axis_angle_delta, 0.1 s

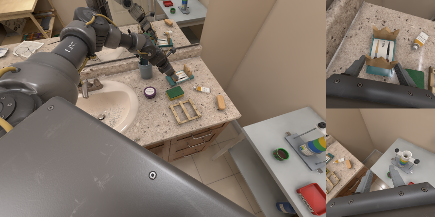R 511 -356 1178, 70 10 -70, 15 -99 0, 45. L 706 314 935, 52 -26 -81, -57 -82 -10, 79. Base. Head 31 57. Camera 110 35 1547, 46 27 -84, 51 -86 0

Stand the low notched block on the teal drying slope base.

right position: 0.0 0.0 0.0
left position: 0.0 0.0 -0.7; rotation: 0.14 -0.83 0.54 0.1; gripper: 6.9
base: 0.0 0.0 0.0
